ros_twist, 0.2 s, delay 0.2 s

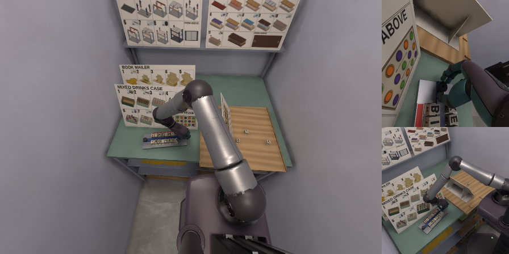R 451 230 44, -1 -3 -100, -26 -97 3, 30, tips 15 25 124, 24 69 125, 6 70 125, -10 43 57, -22 41 52. Base. Head 3 57. Camera 12 159 842, 54 2 -84, 5 -100 0

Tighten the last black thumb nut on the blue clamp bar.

twist: {linear: {x: 0.005, y: 0.001, z: -0.004}, angular: {x: -0.01, y: 0.01, z: 0.91}}
gripper: {position: 0.033}
thumb: {thumb_x: 0.000, thumb_y: 0.000, thumb_z: 0.000}
index: {index_x: -0.005, index_y: -0.002, index_z: 0.000}
middle: {middle_x: 0.000, middle_y: 0.000, middle_z: 0.000}
ring: {ring_x: 0.000, ring_y: 0.000, ring_z: 0.000}
little: {little_x: -0.005, little_y: 0.001, little_z: 0.004}
cmd_vel: {linear: {x: 0.000, y: 0.000}, angular: {z: 0.00}}
head: {pan: 0.00, tilt: 0.00}
